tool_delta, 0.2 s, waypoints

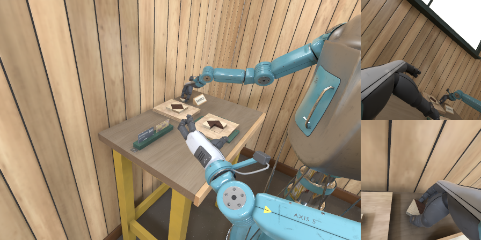R 61 459 1089, -31 94 -11, -35 0 94, 26, tips 15 18 124, 15 74 126, 7 44 74. L 94 277 448, 26 12 96, 90 32 -29, 96, tips 15 12 123, 21 -106 124, 4 -106 125. Base. Camera 476, 4 49 87, 100 -8 0

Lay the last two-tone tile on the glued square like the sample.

R500500500500501499485t501508499i501492498m500500497 B500501500
